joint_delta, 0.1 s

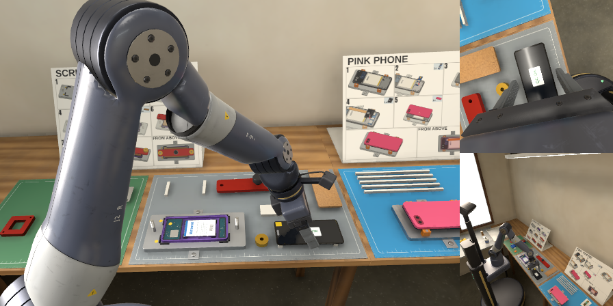R joints 60 36 98 -33 31 67, 243 -448 28, -9 -40 -91, -98 20 1, 80. Torso joints 422. Base. Camera -196 -207 596, 79 -13 -60, -20 -98 -4

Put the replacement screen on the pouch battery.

R503508497495493503500 B500500500
